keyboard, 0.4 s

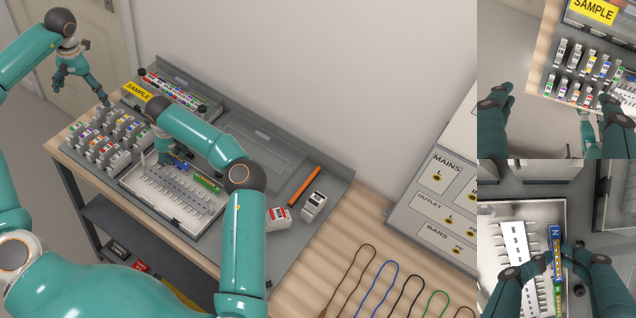R -122 1070 792, 10 99 13, 59 -16 79, 7, tips 0 -12 144, 12 12 146, -12 12 145. L -382 939 904, 0 100 0, 93 0 -36, 126, tips 0 75 145, 12 -74 147, -12 -74 147. Base. Camera 1126, 4 80 60, 100 -6 0

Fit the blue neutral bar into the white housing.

R> f17 s1 e1 x7
